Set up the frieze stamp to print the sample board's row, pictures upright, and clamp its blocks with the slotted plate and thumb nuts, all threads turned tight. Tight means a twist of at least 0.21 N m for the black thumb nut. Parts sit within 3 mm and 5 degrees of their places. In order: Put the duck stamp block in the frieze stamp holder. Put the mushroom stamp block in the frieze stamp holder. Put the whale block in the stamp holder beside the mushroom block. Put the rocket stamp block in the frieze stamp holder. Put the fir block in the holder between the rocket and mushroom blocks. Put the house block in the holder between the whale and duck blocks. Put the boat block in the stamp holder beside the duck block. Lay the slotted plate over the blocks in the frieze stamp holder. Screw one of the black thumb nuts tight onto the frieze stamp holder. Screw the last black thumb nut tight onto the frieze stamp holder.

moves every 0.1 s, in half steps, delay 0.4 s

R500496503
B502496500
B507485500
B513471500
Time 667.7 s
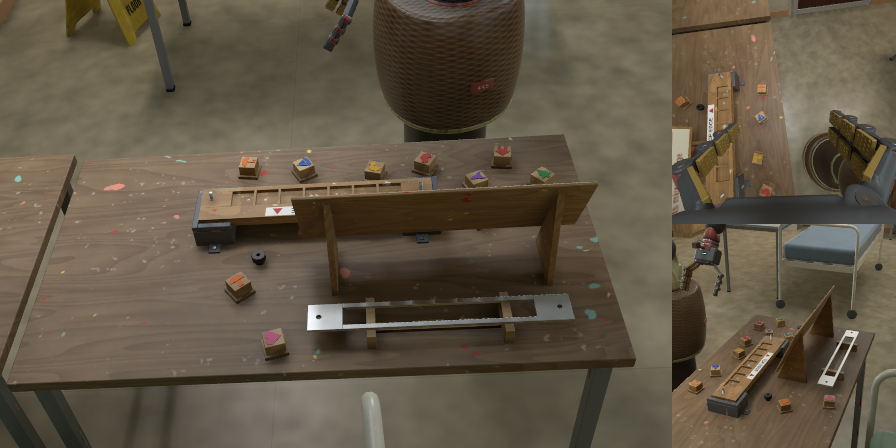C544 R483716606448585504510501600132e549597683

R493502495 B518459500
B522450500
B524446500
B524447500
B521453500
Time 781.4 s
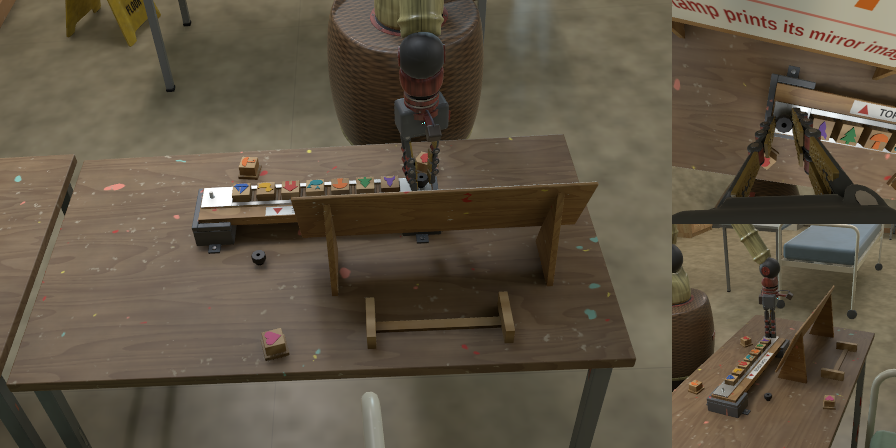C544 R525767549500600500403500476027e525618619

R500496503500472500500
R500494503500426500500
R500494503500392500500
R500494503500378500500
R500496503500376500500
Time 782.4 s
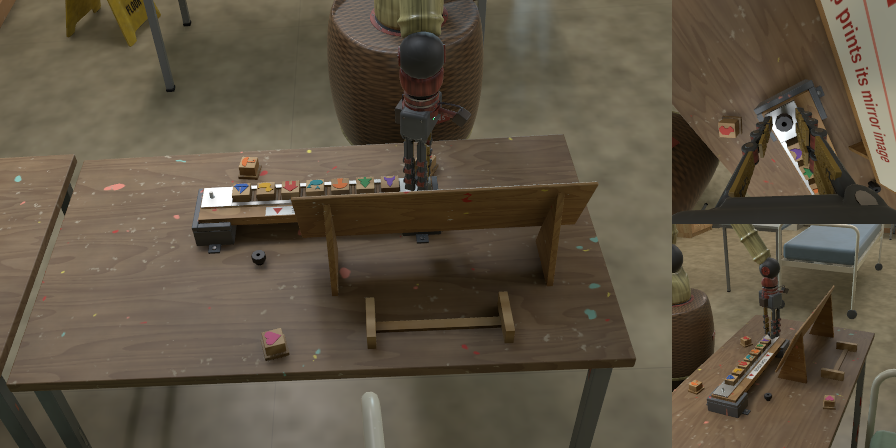C544 R525767550500600500468500405038e525619619

R498496501502378499500
R500496500500378500500
R500498503499376498500
R501498504499376498500
R500496503500378500500
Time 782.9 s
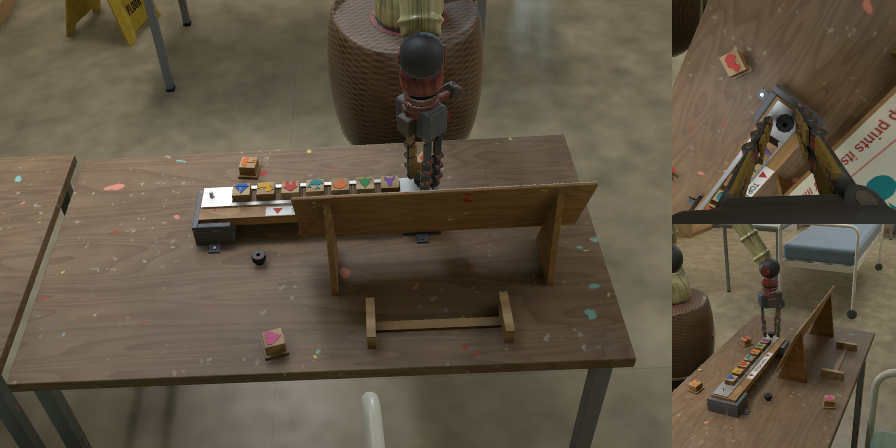C544 R525767550500600500571500429038e525619619

R501496502500378500500
R500498500500378500500
R500498503500376500500
R500496503500376500500
R500496503499378498500
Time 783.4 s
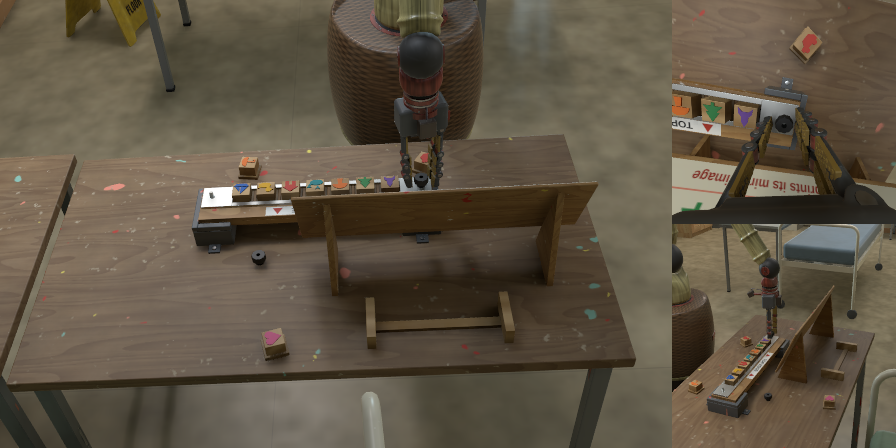C544 R525767550500600500591500543038e525618619

R498496501499378498500
R498496501500378500500
R501498502500376500500
R501498502500376500500
R500496503499378498500
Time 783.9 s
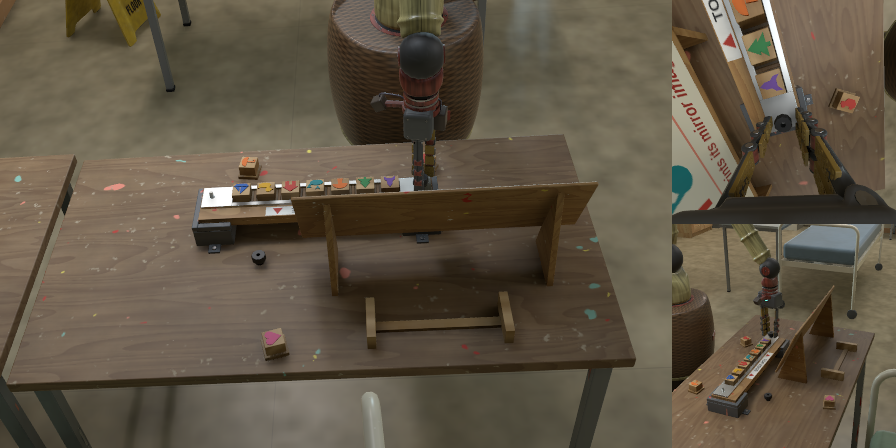C544 R525767550500600500513500599038e525618619

R500496503499378498500
R500496503500404500476
R500498500500450500500
R500498500e500516513
hold
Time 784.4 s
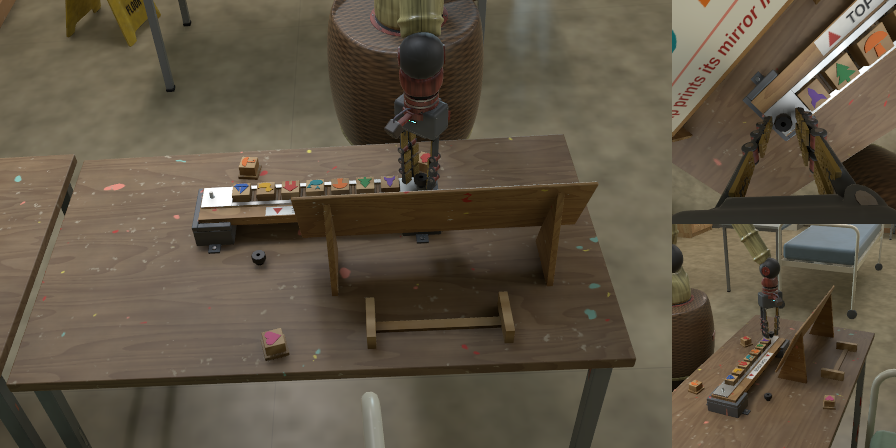C544 R525767550500600500417500556038e525618618

hold
hold
hold
hold
hold
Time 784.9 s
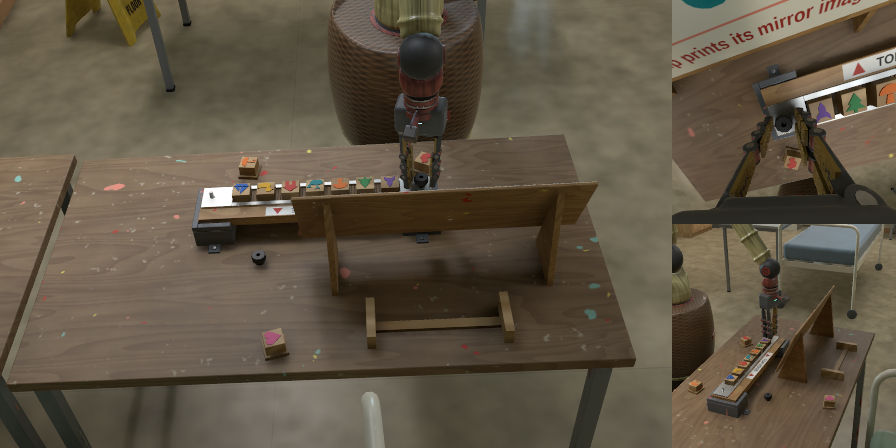C544 R525767550500600500403500526032e525619619

hold
hold
hold
R500498503500550500500
R500498503500600500500
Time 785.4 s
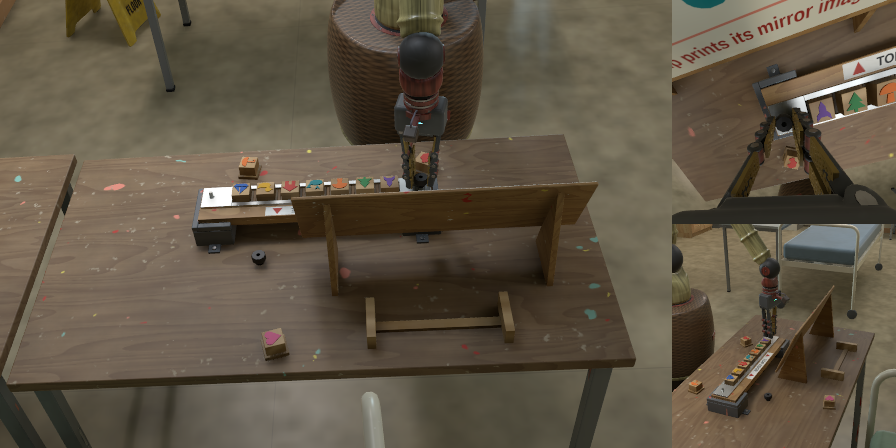C544 R525767550500600500403500526027e525619619

R500498503500622500500
R500498503500624500500
R500498503501624502500
R500498503501624502500
R500498503500624500500
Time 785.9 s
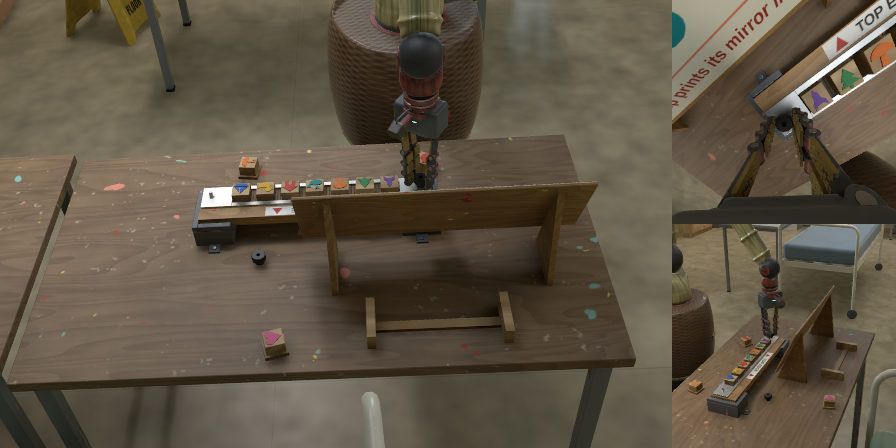C544 R525767550500600500425500566026e525619619

R500498503500624500500
R500498503501624502500
R500498503501626502500
R500498503500626500500
R501498504500624500500
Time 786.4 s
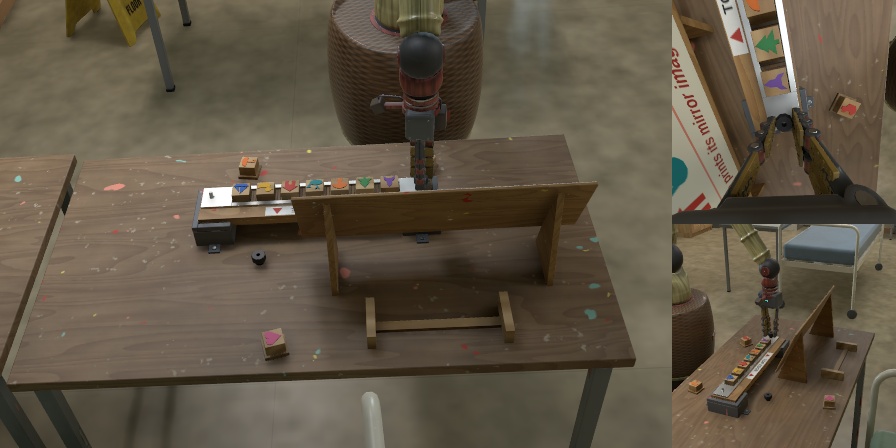C544 R525767550500600500526500596026e525619619

R501498504500624500500
R501498504500624500500
R501498504500624500500
R501498504500624500500
R501498504500626500500
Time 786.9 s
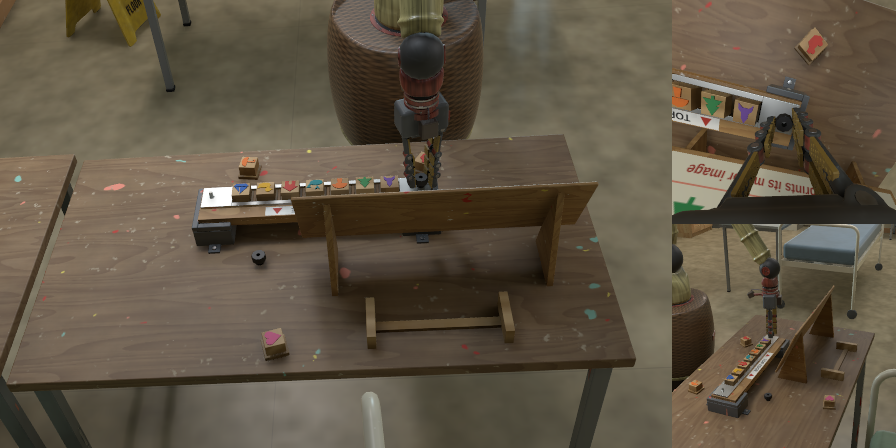C544 R525767550500600500598500518026e525618619

R501498504500626500500
R501498504500624500500
R500498503500624500500
R501498502500624500500
R501498502500626500500
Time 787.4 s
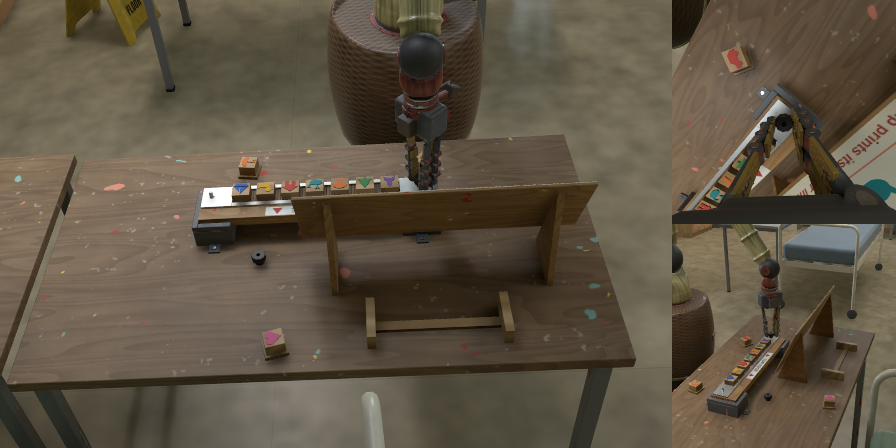C544 R525767550500600500558500419026e525618619

R501498502500626500500
R501498502500624500500
R501498502500624500500
R501498502500616500500
R501498502500574500500
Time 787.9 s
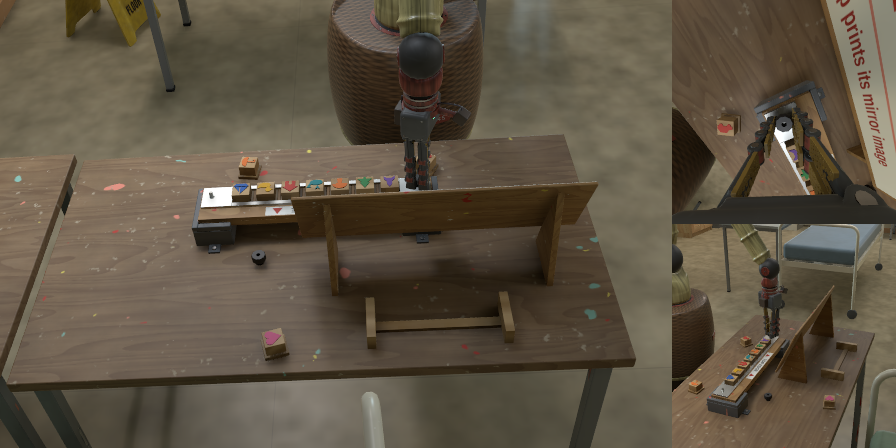C544 R525767550500600500452500412026e525618618

R500498503500530500500
hold
hold
R500498503500498500511
hold
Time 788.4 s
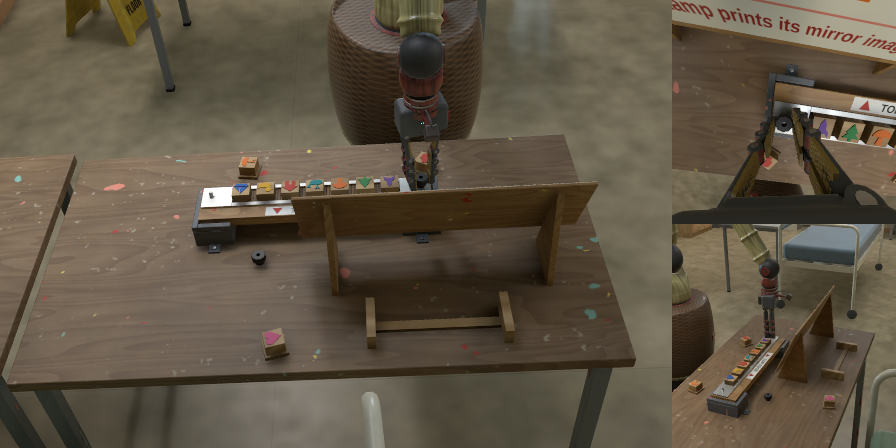C544 R525767550500600500402500482026e525618618

hold
hold
hold
hold
R500496500500492500500
R500496500500452500500
